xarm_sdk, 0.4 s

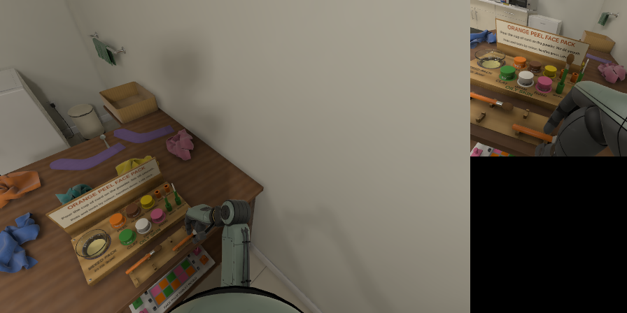R 455 157 78, -24 29 -93, 77 64 0, 9, tips 20 36 149, 21 76 150, 8 53 90, -13 48 80. Base. Head 0 44. Camera 112 0 814, 72 0 -70, 0 -100 0
arm.set_servo_cartesian([455.1, 156.6, 78.1, -179.7, -22.0, 129.3])
arm.set_gripper_position(66)
arm.move_thumb(19.5, 36.5, 149.1)
arm.move_index(20.8, 76.3, 150.2)
arm.move_middle(8.2, 52.8, 89.6)
arm.move_ring(-13.2, 48.4, 79.7)
base.move(0.0, 0.0, 0.0)
head.move(0.0, 44.1)

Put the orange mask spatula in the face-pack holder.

arm.set_servo_cartesian([463.1, 154.7, 75.5, -179.9, -27.9, 129.7])
arm.move_thumb(19.4, 36.5, 149.2)
arm.move_index(20.7, 76.2, 150.2)
arm.move_middle(8.2, 52.8, 89.7)
arm.move_ring(-13.2, 48.4, 79.8)
base.move(-0.1, 0.0, 0.0)
